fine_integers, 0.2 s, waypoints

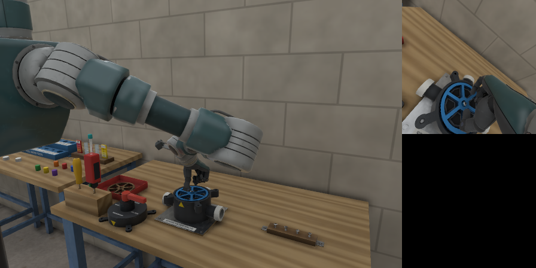R 508 -146 104, -5 3 -100, 100 1 -5, 22, tips 16 21 107, 17 72 106, 6 44 72, -10 40 64, -21 39 57. Base. Camera -272 -641 538, 84 49 -24, 50 -86 -1
50785,-14559,10400,-21663,-21885,212,2196,1611,2073,10720,1687,7183,10600,644,4356,7188,-990,4040,6382,-2110,3907,5744,0,0,0

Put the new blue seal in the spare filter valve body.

50824,-14540,10367,-21658,-21883,210,2923,1584,1678,10739,1558,7776,10735,642,4353,7452,-993,4044,6643,-2087,3905,5955,-5,-9,1
